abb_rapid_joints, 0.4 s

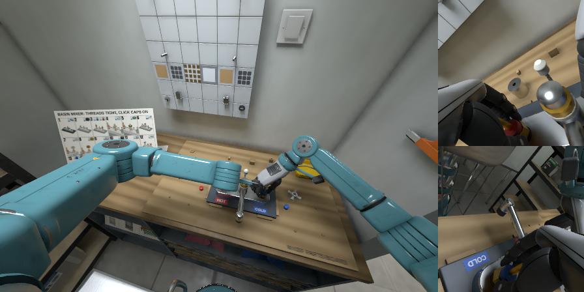R joints 60 22 -56 76 88 -86 -72, 469 -72 81, 0 0 -100, -43 90 0, 19, tips 16 29 124, 25 63 125, 5 62 125. L joints 74 23 -92 110 31 -99 107, 469 79 81, 0 0 -100, -93 -37 0, 19, tips 15 -28 124, 24 -62 125, 6 -63 125. Torso joints 316. Base. Camera 147 20 578, 72 18 -67, 24 -97 0
T_ROB_R: MoveAbsJ [60.4,21.5,-55.9,76.4,88.0,-86.4,-72.1], vmax, fine, tool0;
T_ROB_R: g_MoveTo 18.8;
T_ROB_R: Set_thumb [16.0,29.0,124.4];
T_ROB_R: Set_index [24.5,63.3,125.4];
T_ROB_R: Set_middle [5.3,62.3,125.2];
T_ROB_L: MoveAbsJ [73.6,22.9,-91.6,109.7,31.0,-99.3,107.4], vmax, fine, tool0;
T_ROB_L: g_MoveTo 19.4;
T_ROB_L: Set_thumb [15.4,-28.4,124.1];
T_ROB_L: Set_index [23.8,-62.1,125.4];
T_ROB_L: Set_middle [6.1,-63.5,125.3];
Set_torso [316.2];
Set_base [0.0,0.0,0.0];

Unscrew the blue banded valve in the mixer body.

T_ROB_R: MoveAbsJ [48.8,31.0,-51.8,102.0,61.4,-68.6,-15.4], vmax, fine, tool0;
T_ROB_R: g_MoveTo 29.9;
T_ROB_R: Set_thumb [15.6,22.0,124.4];
T_ROB_R: Set_index [24.5,70.8,125.3];
T_ROB_R: Set_middle [5.3,71.2,125.2];
T_ROB_L: MoveAbsJ [81.6,37.4,-99.9,114.5,36.3,-59.0,66.7], vmax, fine, tool0;
T_ROB_L: g_MoveTo 29.7;
T_ROB_L: Set_thumb [14.7,-21.9,124.2];
T_ROB_L: Set_index [23.7,-70.7,125.4];
T_ROB_L: Set_middle [6.1,-70.8,125.1];
Set_torso [315.3];
Set_base [-0.1,0.0,0.0];
